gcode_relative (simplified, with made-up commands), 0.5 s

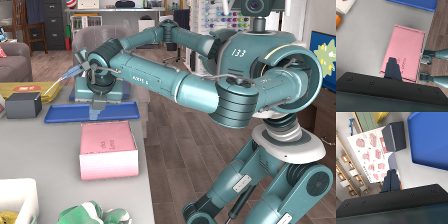R 620 -364 171, 88 -10 -47, -47 7 -88, 0. L 551 109 167, 14 -58 -81, -99 -3 -14, 0. Base. Camera 599 1063 485, -24 -92 -32, -97 25 0

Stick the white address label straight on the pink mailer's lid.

T1 G91 G1 X-72.9 Y123.8 Z3.8 A-0.4 B0.7 C1.8 S2.2
